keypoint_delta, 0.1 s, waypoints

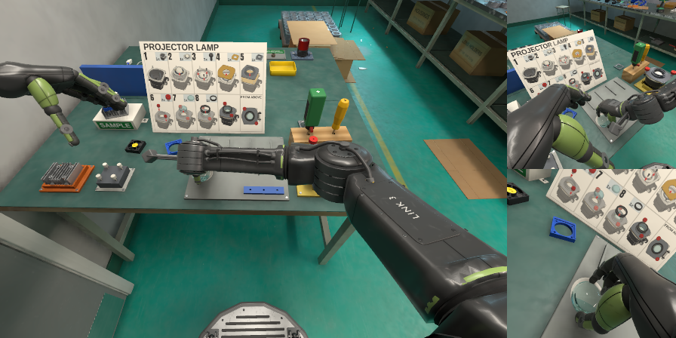R -166 537 426, -12 99 4, -1 -4 100, 33, tips 15 12 124, 15 77 126, 6 43 69, -10 40 61, -21 39 55. L -296 267 337, 54 82 -21, -35 -1 -94, 96, tips 15 12 123, 21 -106 124, 4 -106 125, -13 -107 122, -28 -104 102. Base. Head -1 51. Camera 554, 0 78 63, 100 0 0

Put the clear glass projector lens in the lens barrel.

R499497499500499518501501484t500508499i501492499m500500499r500500499l500500499 L501499500499501500499502500 B500500499 E498499
